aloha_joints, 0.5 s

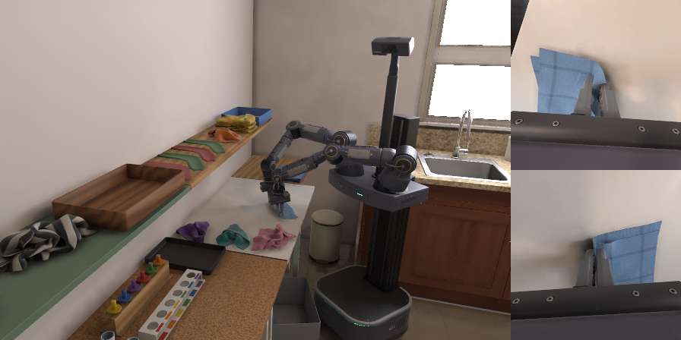R joints -109 -70 -129 93 -86 63 -54, 389 -427 762, -11 3 -99, -95 29 11, 3. L joints -53 110 -44 28 39 69 -68, 445 -251 763, -10 3 -99, 95 -29 -11, 9. Torso joints 593. Base. Camera 1540 1276 1670, -49 -81 -33, -86 52 1
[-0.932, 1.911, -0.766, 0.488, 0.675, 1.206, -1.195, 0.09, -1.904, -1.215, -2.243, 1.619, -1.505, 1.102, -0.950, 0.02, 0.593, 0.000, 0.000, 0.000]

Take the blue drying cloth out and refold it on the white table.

[-0.933, 1.911, -0.765, 0.490, 0.676, 1.202, -1.195, 0.07, -1.905, -1.216, -2.243, 1.617, -1.505, 1.102, -0.951, 0.16, 0.593, 0.000, 0.000, 0.000]
